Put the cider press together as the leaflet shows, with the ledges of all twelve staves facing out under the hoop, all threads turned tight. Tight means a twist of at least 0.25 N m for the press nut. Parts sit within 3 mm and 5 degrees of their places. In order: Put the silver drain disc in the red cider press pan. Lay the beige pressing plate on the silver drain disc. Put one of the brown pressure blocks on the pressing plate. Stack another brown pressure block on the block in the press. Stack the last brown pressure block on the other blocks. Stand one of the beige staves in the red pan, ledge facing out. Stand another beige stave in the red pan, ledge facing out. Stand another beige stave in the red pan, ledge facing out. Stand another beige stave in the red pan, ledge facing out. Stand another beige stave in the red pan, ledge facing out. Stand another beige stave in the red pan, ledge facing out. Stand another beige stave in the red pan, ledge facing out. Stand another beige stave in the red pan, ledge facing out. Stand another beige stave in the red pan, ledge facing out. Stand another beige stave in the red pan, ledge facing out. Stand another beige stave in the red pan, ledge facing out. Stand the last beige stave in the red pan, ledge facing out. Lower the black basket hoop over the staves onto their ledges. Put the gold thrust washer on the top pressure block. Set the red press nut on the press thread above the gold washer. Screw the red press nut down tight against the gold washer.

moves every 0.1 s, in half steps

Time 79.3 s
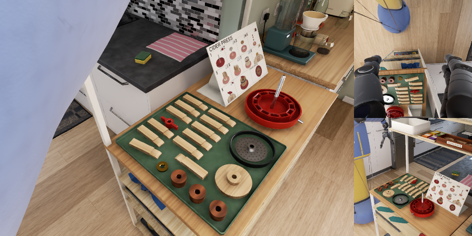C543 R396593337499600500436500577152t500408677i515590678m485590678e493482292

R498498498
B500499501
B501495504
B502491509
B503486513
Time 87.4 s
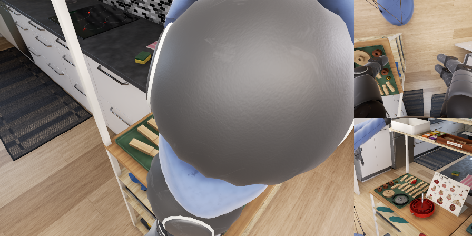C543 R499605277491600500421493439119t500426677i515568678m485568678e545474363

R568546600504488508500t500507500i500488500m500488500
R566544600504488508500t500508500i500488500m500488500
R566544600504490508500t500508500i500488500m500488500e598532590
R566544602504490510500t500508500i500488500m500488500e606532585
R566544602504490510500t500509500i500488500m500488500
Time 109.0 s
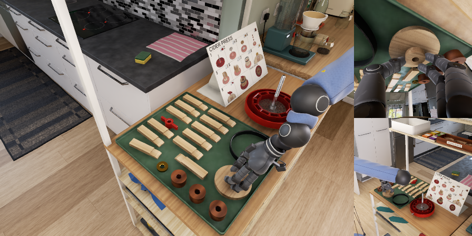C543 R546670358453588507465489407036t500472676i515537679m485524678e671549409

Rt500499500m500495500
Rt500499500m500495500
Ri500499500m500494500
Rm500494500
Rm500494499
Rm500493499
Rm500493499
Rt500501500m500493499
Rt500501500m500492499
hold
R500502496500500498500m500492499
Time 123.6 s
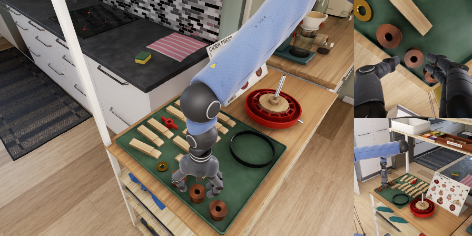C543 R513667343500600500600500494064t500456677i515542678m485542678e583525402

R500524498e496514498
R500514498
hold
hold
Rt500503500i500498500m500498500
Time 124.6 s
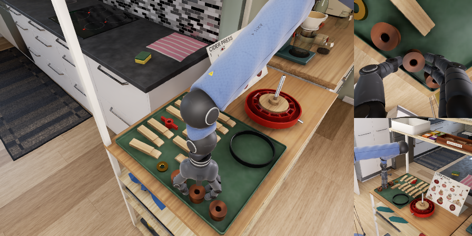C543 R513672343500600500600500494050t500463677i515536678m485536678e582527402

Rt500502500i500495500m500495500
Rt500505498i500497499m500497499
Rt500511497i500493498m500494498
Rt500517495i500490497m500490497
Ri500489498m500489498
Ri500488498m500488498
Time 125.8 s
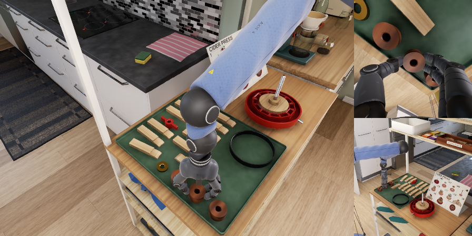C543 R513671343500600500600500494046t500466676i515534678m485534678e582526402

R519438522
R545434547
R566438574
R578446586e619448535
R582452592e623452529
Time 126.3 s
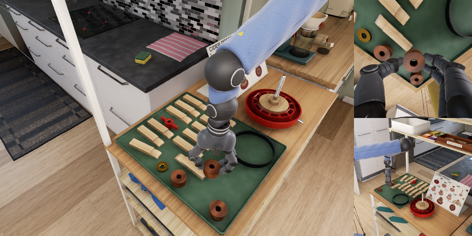C543 R528655360499600500600501494046t500466676i515534678m485534678e602514409

R580452592e620456521
R580452590e620460515
R582452590500500498500e620462509
R582454590e624466505
R582452590e620468499
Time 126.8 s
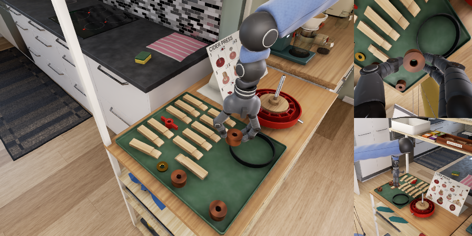C543 R549643385499600500600501495046t500466676i515534678m485534678e635502412

R582454590e612468493
R582454592
R580452592500500498500
R580452590
R580454588e606516485
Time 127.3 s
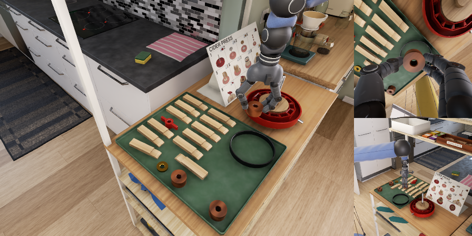C543 R568633407500600499600500495046t500466676i515534678m485534678e664495409

R582454590e605516481
R584458592e587504478
R582456592e569492478
R580456592e563492478
R582458590e559494477
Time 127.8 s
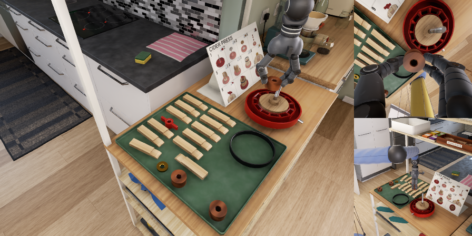C543 R592621434500600499600500495046t500466676i515534678m485534678e687496403

R580460588e546498481
R574464584e536496485
R556484565e520502492
R535504539e508508498
R516510514
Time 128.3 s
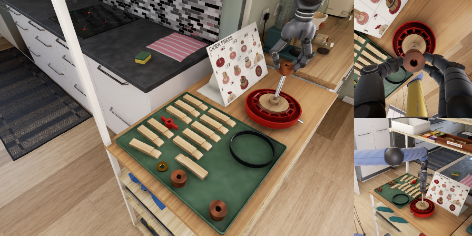C543 R607617451500600499600500495046t500466676i515534678m485534678e696495399

hold
R498496496
R498496496
hold
R498500496
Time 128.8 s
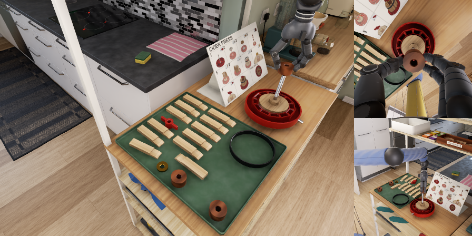C543 R608618452500600500600500495046t500466676i515534678m485534678e696496399

R498504494
R498506492500500498500
R498508492
R498508494500500498500
R500508494
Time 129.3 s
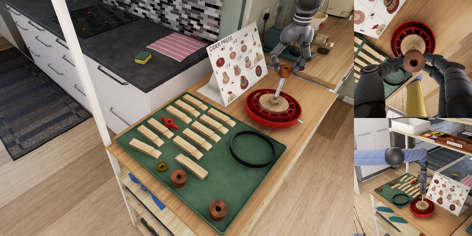C543 R607620451501600500600499495046t500466676i515534678m485534678e695496400

R500506496
R500506496
R500506498
R500506496
R498508496
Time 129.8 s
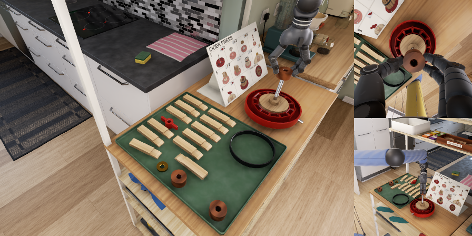C543 R608623451502600500600498495046t500466676i515534678m485534678e694498401

R498508496
hold
hold
R498498496
hold
hold
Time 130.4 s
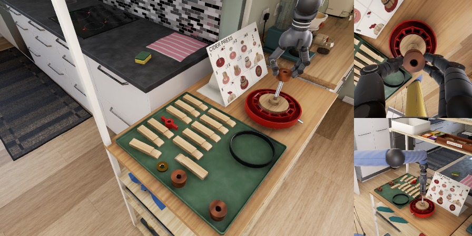C543 R607624451502600500600498495046t500466676i515534678m485534678e694498401

R498510498
R498528498
R498548496
R498562498e494550512
R500572498t500513497m500487497e496558512
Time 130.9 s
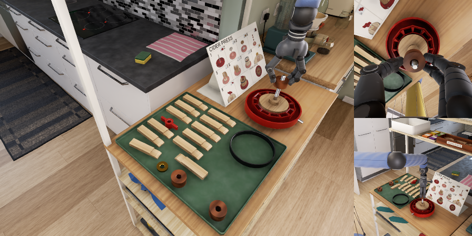C543 R607634451502600500600498495046t500467676i515535678m485535678e693504403

R500576496
R498568496
R498558496e492542508
R498542498e496546506
R500526498e504540502
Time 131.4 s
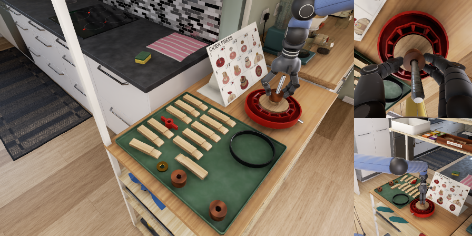C543 R607651451502600500600498495046t500466676i515534678m485535678e691515405

R500510496
hold
R498498496
hold
Rt500512497i500490497m500489497
Rt500505499i500496499m500495499
Rt500499500i500501500m500501500
Rt500498500i500502500m500502500
Rt500497500i500502500m500503500
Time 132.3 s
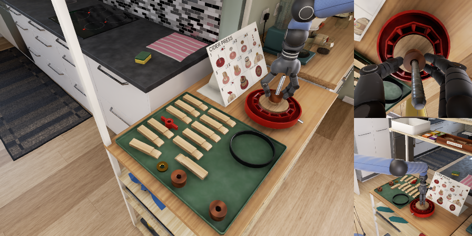C543 R607653451502600500600498495050t500465676i515537678m485537678e691517405

Rt500496500i500503500m500503500
Rt500490500i500509500m500509500
Rm500507500
Ri500505500m500504500
Ri500501500
R500496498
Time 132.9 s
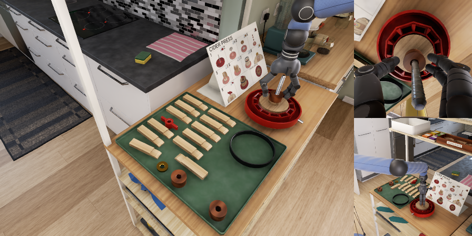C543 R607653451502600500600498495067t500455676i515545678m485544678e691517405

R500480498
R500456496
R498420496
R498392496
R496374496e512448488
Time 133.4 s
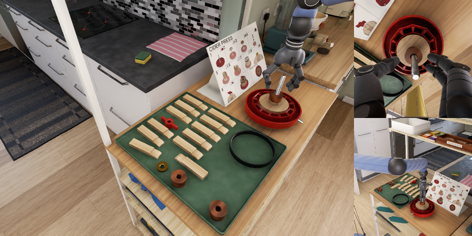C543 R608642451501600500600499495068t500454676i515545678m485544678e695512403

R492370490t500502500i500498500m500498500
R465400465500504498500t500503500
R434446434498508498500t500501500
R412484414498512498500e446466517
R406504408500512500500i500499500e436466518
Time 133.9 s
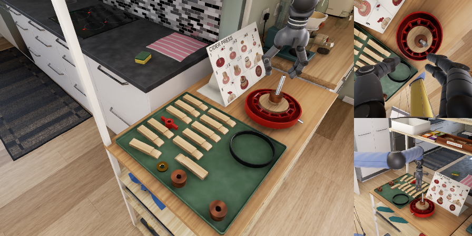C543 R596619440502600500599498490065t500456676i515543678m485543678e691501403

R404512406500512500500e431486522
R404518406498512500500e429504524
R404524412498512502500e419514526
R404530414500512502500e415516524
R402532418500510502500
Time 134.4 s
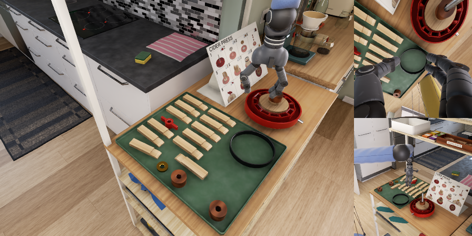C543 R572625417502600500598498478064t500456676i515543678m485543678e670500409

R402536418500510502500
R402536420500510502500
R402538418500510502500e398530515
R402538420500510502500e390528509
R402538420500510502500e392534505
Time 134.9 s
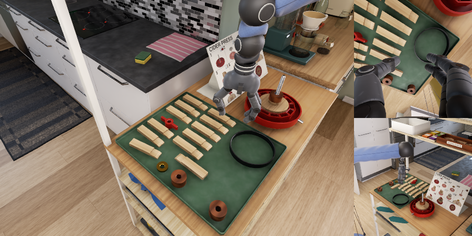C543 R546635396501600500595499470064t500456676i515543678m485543678e642506413

R402540422500510502500e388536499
R402538422500510502500
R402538422500510502500
R404540420500510502500
R402540422500510502500e390542479
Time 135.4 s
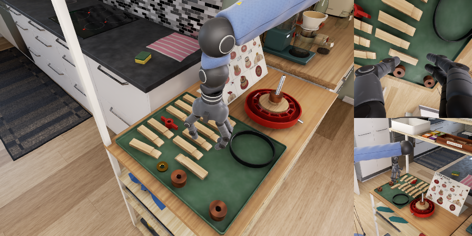C543 R520646376501600500592499461064t500456676i515543678m485543678e611516411

R404540422500510502500
R408544424500510502500
R418548432502510502500
R443550453
R473546477
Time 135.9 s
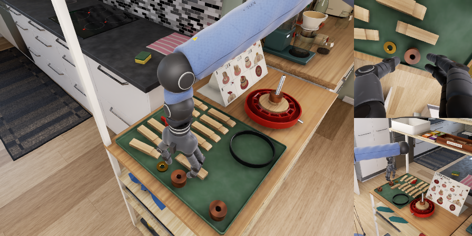C543 R499659359501600500588499453064t500456676i515543678m485543678e585528403

R494530494
R502512498
hold
R500498496500500500500
hold
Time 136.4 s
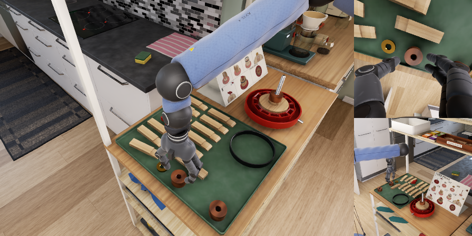C543 R498663358500600500588500453064t500456676i515543678m485543678e584531403

R498504498500502500500
R500514500
R500526500e496514498
R500534500
R498530498
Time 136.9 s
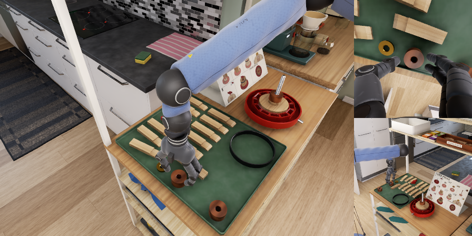C543 R498669358500600500588500453064t500456676i515543678m485543678e583534402

R500522498
R500512496
hold
R500498498500500500500
R500498498t500505500i500495500m500495500
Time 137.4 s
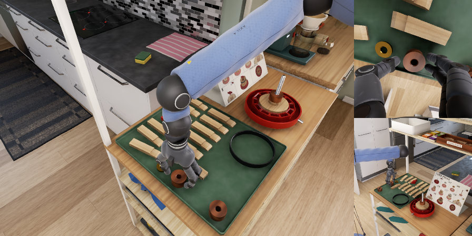C543 R498672358500600500588500452064t500456676i515543678m485543678e583536402

hold
Rt500505500i500495500m500495500
Rt500505500i500495500m500495500
Rt500505500i500495500m500495500
Rt500505500i500495500m500495500
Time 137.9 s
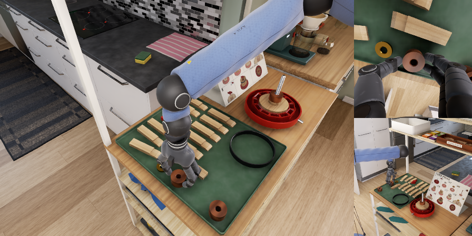C543 R498672358500600500588500452050t500463677i515536678m485536678e583536402

Rt500500501i500495500m500499500
Rt500502500i500499500m500498500
Rt500508498i500495499m500494499
Rt500515496i500491498m500490498
Rt500516495i500489497m500488497
Rt500516496i500488497m500487497
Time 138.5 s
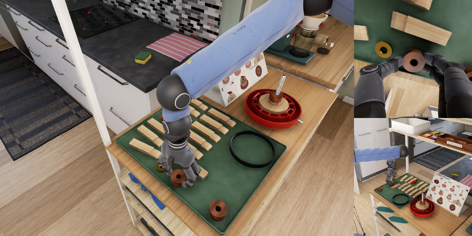C543 R498672358500600500588500452046t500466676i515534678m485534678e583536402

Rt500515496
hold
Ri500488497
R500488496
R500468496
R510446506
R537434529
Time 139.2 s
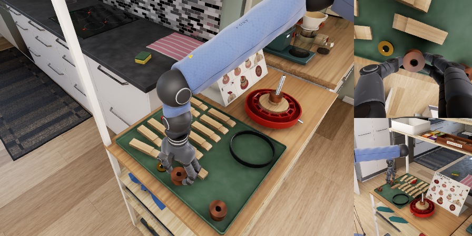C543 R498667359500600500588500453045t500466676i515534678m485534678e584532403

R565432554
R584442568
R592450576e611458533
R596454576e611456527
R594452576e612460521
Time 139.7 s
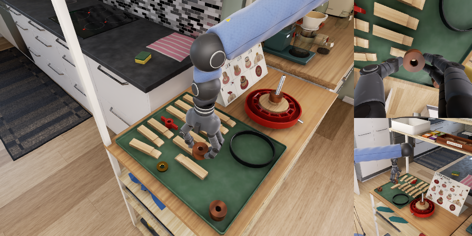C543 R520652377499600500588500452045t500466676i515534678m485534678e611520411

R592452576e618464517
R594454576e618468511
R596452576e616466505
R596452576e610468499
R594452578e610472495
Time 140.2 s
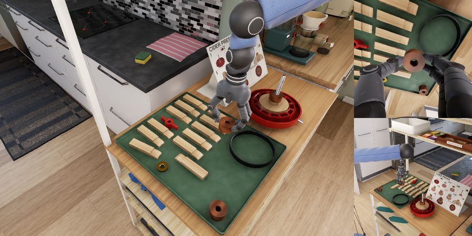C543 R542642395500600500588500453045t500466676i515533678m485534678e642510414

R594454576e608476491
R594454576e604478487
R594454576e600480482
R594452576e599480478
R594454576
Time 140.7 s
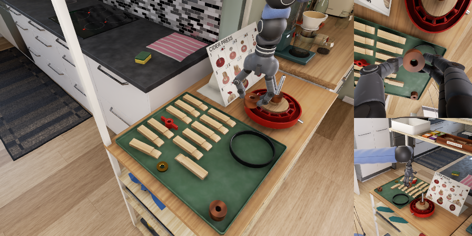C543 R570629419499600500588500453045t500466676i515533678m485534678e670504410

R596456576500500498500
R596456576
R596458578e573488474
R594460576e563490476
R590460572e555494477
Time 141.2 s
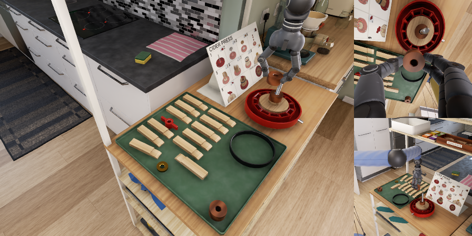C543 R595619440500600500588500453045t500466676i515533678m485534678e692501402

R578472562e540502483
R555494543e524508491
R529510523e508510498
hold
hold
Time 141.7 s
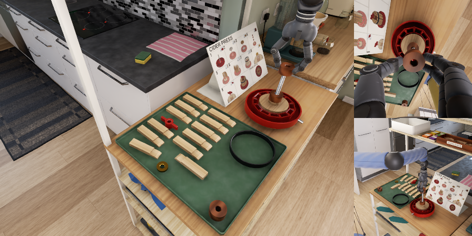C543 R608618451500600500588500453045t500466676i515533678m485534678e698501400

hold
R500496496
hold
hold
hold
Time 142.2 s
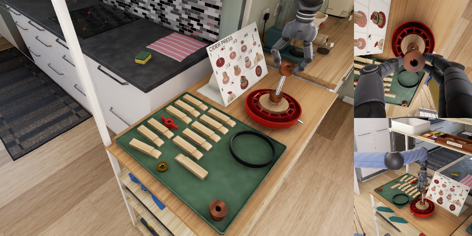C543 R608617451500600500588500453045t500466676i515533678m485534678e699501400

hold
R498498498
R498502498
R498506498498500498500
R498508498
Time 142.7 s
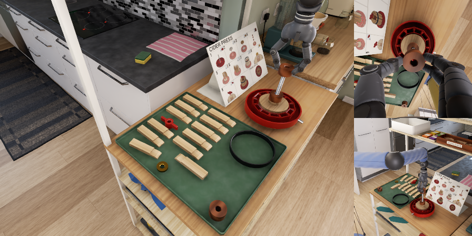C543 R608619451501600499588499453045t500466676i515533678m485534678e698502400

R498506500
R498506498500500498500
R498506496
R498508496
R500508496
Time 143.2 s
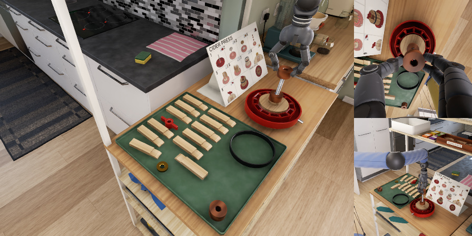C543 R607621451502600499588498453045t500466676i515533678m485534678e696503401

R500506496
R500506496
R500508498
R498508498
hold
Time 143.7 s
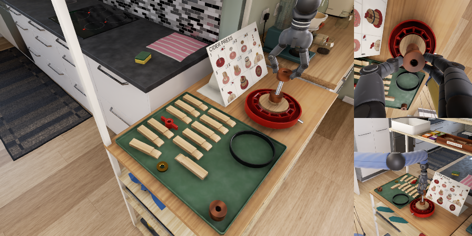C543 R608624451502600499588497453045t500466676i515534678m485534678e695504401

hold
hold
R498512498
R498532498
R498554498
R498566498e486526510
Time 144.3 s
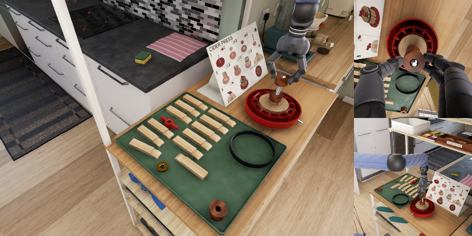C543 R608633451502600499588497453045t500466676i515534678m485534678e694507402

R498566498
R498556496
R498538496
R498522498
R498508498
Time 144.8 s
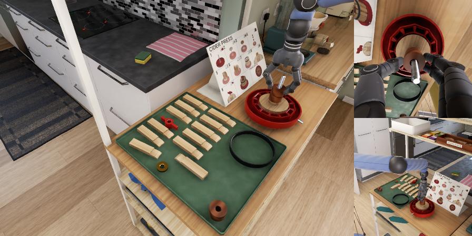C543 R608645451502600499588497453045t500467676i515534678m485535678e692512404

hold
hold
R500496498
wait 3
Rt500508498i500492498m500491498
Rt500501500i500499500m500498500
Rt500499500i500501500m500501500
Rt500498500i500502500m500502500
Rt500497500i500503500m500503500
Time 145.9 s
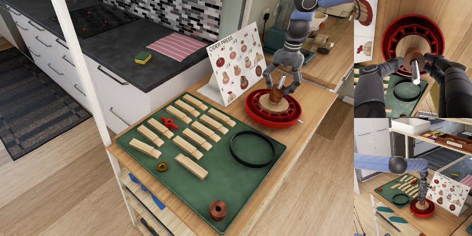C543 R608645451502600499588498453049t500465676i515536678m485537679e692512404

Rt500493500i500506500m500506500
Rt500491500i500509500m500509499
Rt500492500i500506500m500506499
hold
hold
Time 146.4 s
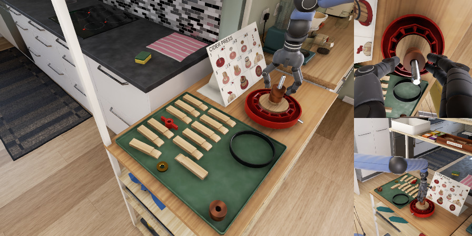C543 R608645451502600499588498453067t500455676i515544678m485545678e692512404

R498490496
R498470496
R498442496
R498410496
R494396488t500501500i500499500m500499500e510462490
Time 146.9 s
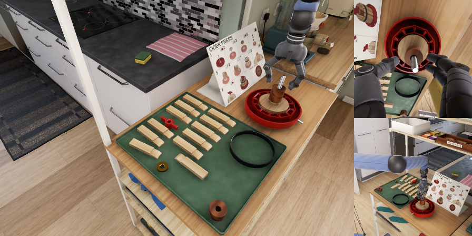C543 R608634451502600499588498453068t500454676i515544678m485545678e695508402

R481400468500498500500t500505500i500496500m500496500e502458492
R463430443500494500500t500501500i500499500m500499500
R446478419500490500500t500506499i500495499m500495499
R434516402498488500500t500499500i500501500m500499500
R431530396498486500500i500501500e462508517
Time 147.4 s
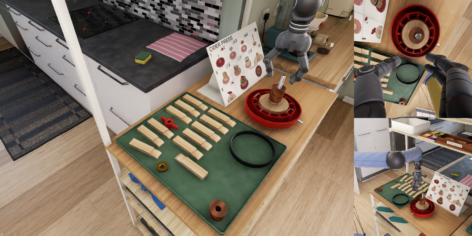C543 R597622436501600500591499458060t500459676i515541678m485541677e693503402

R433532394498486500500m500501501e454508519
R433530394500488500500e447512521
R433530394500488500500e447512521
R433530394498486502500e439514521
R433528394498486502500e433514520
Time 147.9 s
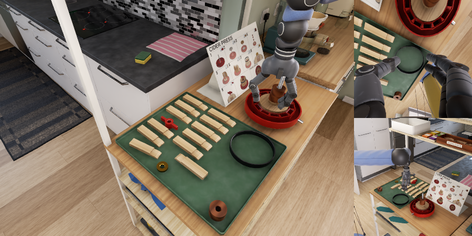C543 R582630412502600500595498468063t500456676i515542678m485542678e678504408

R433528394500488502500
R431532396500488502500
R431530396498488502500
R433530396498488502500e408522516
R433530394500488502500e396520511
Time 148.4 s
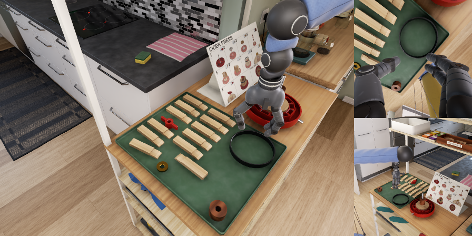C543 R562639382501600500598499480064t500456676i515542678m485542678e654509413

R433528394500486502500
R433530394500486500500
R432528398500488502500
R433532396500488502500e384532493
R435530396500488502500e380534485
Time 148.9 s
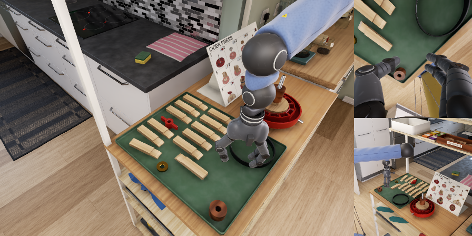C543 R545648356500600500600500491064t500456676i515542678m485542678e622516413

R433530394500486500500e378532481
R434532398500486500500
R440538406500488502500
R452544425500492502500
R473544455
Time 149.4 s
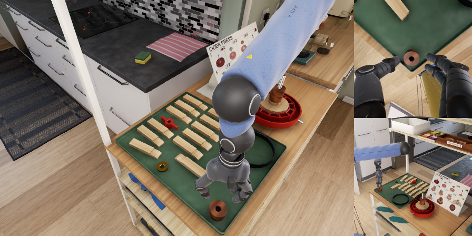C543 R530657333500600501600500501064t500456676i515542678m485542678e591526406

R490536482
R500520496
hold
hold
R498498498500498500500
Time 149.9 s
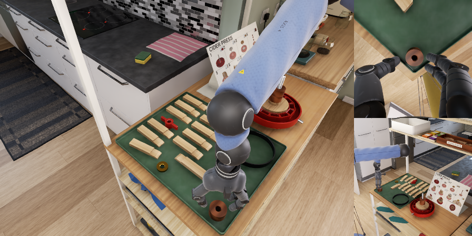C543 R528663330500600500600500502064t500456676i515542678m485542678e589531405

R498498498
hold
R502498496
R504500494
R504506494
